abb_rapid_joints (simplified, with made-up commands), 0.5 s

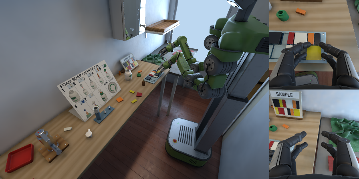R joints 38 -22 62 93 64 -111 99, 526 -392 156, 76 1 -65, 1 -100 0, 41, tips 18 -28 147, 18 29 147, -18 28 146, -18 -28 147. L joints -58 -7 71 43 -1 -95 165, 479 -211 48, 63 -10 -77, -17 -99 0, 21, tips 18 20 145, 18 -16 144, -18 -29 146, -18 29 146. Torso joints 659. Base. Camera 253 918 712, 32 -70 -63, -91 -40 -2
T_ROB_R: MoveAbsJ [37.8,-21.8,62.4,93.1,64.2,-110.6,99.0], v10, fine, tool0;
T_ROB_R: g_MoveTo 41.0;
T_ROB_R: Set_thumb [18.4,-28.5,146.6];
T_ROB_R: Set_index [18.4,28.5,146.6];
T_ROB_R: Set_middle [-18.4,28.4,146.4];
T_ROB_R: Set_ring [-18.4,-28.3,146.5];
T_ROB_L: MoveAbsJ [-57.9,-6.8,71.0,42.7,-0.7,-94.9,165.1], v10, fine, tool0;
T_ROB_L: g_MoveTo 20.6;
T_ROB_L: Set_thumb [18.4,20.3,144.6];
T_ROB_L: Set_index [18.4,-16.4,143.5];
T_ROB_L: Set_middle [-18.4,-29.2,146.3];
T_ROB_L: Set_ring [-18.4,29.0,146.2];
Set_torso [658.6];
Set_base [0.0,0.0,0.0];

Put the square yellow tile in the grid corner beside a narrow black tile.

T_ROB_R: g_MoveTo 40.7;
T_ROB_R: Set_thumb [18.4,-28.6,146.6];
T_ROB_R: Set_index [18.4,28.2,146.5];
T_ROB_R: Set_middle [-18.4,28.4,146.3];
T_ROB_R: Set_ring [-18.4,-28.9,146.5];
T_ROB_L: MoveAbsJ [-57.5,-6.7,69.9,42.5,-1.5,-93.1,164.7], v20, fine, tool0;
T_ROB_L: g_MoveTo 20.3;
T_ROB_L: Set_thumb [18.4,20.1,144.5];
T_ROB_L: Set_index [18.4,-16.1,143.4];
T_ROB_L: Set_middle [-18.4,-16.0,143.3];
T_ROB_L: Set_ring [-18.4,16.5,143.2];
Set_base [-0.1,-0.1,0.0];
